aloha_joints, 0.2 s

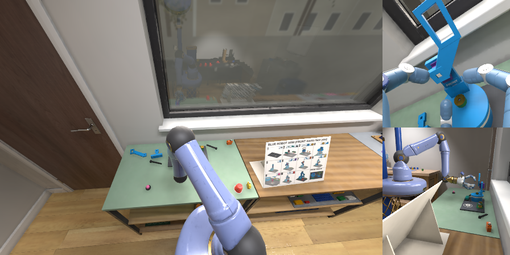R joints -32 56 -2 122 -151 80 -28, 609 185 954, 99 4 -13, -10 -47 -88, 50, tips 0 -33 134, 29 16 134, -28 16 133. Torso joints 591. Base. Camera 24 145 1623, 75 -6 -66, -8 -100 0
[-0.554, 0.976, -0.028, 2.127, -2.641, 1.393, -0.484, 0.35, 0.000, -0.033, 0.134, 0.029, 0.016, 0.134, -0.028, 0.016, 0.133, 0.591, 0.000, 0.000, 0.000]

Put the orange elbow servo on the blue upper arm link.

[-0.560, 0.977, -0.025, 2.136, -2.633, 1.404, -0.482, 0.35, 0.000, -0.033, 0.134, 0.029, 0.017, 0.133, -0.028, 0.016, 0.133, 0.591, 0.000, 0.000, 0.000]
